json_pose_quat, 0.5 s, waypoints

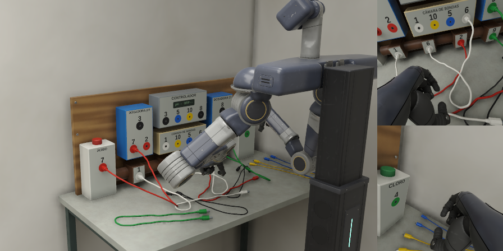R 511 -349 208, 40 -24 -88, 13 -94 31, 12, tips 17 28 106, 17 67 108, 6 43 74, -10 40 66, -21 39 59. L 402 52 106, 8 -44 -89, -99 -17 0, 12, tips 17 -27 106, 17 -66 108, 7 -43 74, -10 -40 66, -21 -39 60. Base. Camera -866 1221 769, 75 -61 -26, -63 -78 1
{"right": {"position": [0.511, -0.349, 0.208], "rotation": [0.143, 0.966, 0.096, 0.192], "gripper": 0.012, "thumb": [0.017, 0.028, 0.106], "index": [0.017, 0.067, 0.108], "middle": [0.006, 0.043, 0.074], "ring": [-0.010, 0.040, 0.066], "little": [-0.021, 0.039, 0.059]}, "left": {"position": [0.402, 0.052, 0.106], "rotation": [0.149, 0.744, -0.626, 0.178], "gripper": 0.012, "thumb": [0.017, -0.027, 0.106], "index": [0.017, -0.066, 0.108], "middle": [0.007, -0.043, 0.074], "ring": [-0.010, -0.040, 0.066], "little": [-0.021, -0.039, 0.060]}, "base": [0.000, 0.000, 0.000]}

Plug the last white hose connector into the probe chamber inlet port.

{"right": {"gripper": 0.013, "index": [0.017, 0.066, 0.107], "middle": [0.006, 0.044, 0.074]}, "left": {"position": [0.345, -0.056, 0.041], "rotation": [0.207, 0.594, -0.760, 0.162], "gripper": 0.013}}
